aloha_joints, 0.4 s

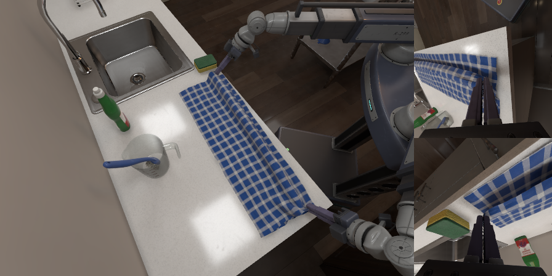R joints -11 95 78 11 -57 5, 733 1 965, 51 26 -82, -11 97 24, 2. L joints 67 23 23 33 -101 -23, 326 488 966, 42 -39 -82, -52 63 -57, 2. Torso joints 672. Camera 604 637 1623, 13 -42 -90, -97 -25 -2
[1.168, 0.023, 0.023, 0.584, -1.761, -0.395, 0.02, -0.192, 0.095, 0.078, 0.188, -0.994, 0.093, 0.02, 0.672]

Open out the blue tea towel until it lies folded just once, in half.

[1.177, 0.025, 0.025, 0.601, -1.775, -0.400, 0.03, -0.191, 0.093, 0.076, 0.198, -0.971, 0.087, 0.02, 0.672]
